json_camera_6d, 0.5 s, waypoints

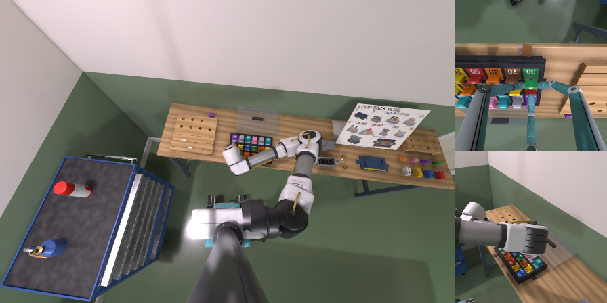R 38 -12 1110, 6 -10 99, -81 -59 -1, 27, tips 0 -22 199, 18 11 199, -14 8 198. Base. Camera 1108, 0 -36 -93
{"arm": {"position": [0.038, -0.012, 1.110], "rotation": [-0.584, 0.803, 0.116, -0.809, -0.587, -0.012], "gripper": 0.027, "thumb": [0.000, -0.022, 0.199], "index": [0.018, 0.011, 0.199], "middle": [-0.014, 0.008, 0.198]}, "base": [0.000, 0.000, 0.000]}

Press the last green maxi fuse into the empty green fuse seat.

{"arm": {"position": [0.038, -0.011, 1.117], "rotation": [-0.585, 0.803, 0.116, -0.809, -0.587, -0.013], "gripper": 0.012, "thumb": [0.000, -0.019, 0.198], "index": [0.014, 0.006, 0.198], "middle": [-0.014, 0.008, 0.198]}, "base": [0.000, 0.000, 0.000]}
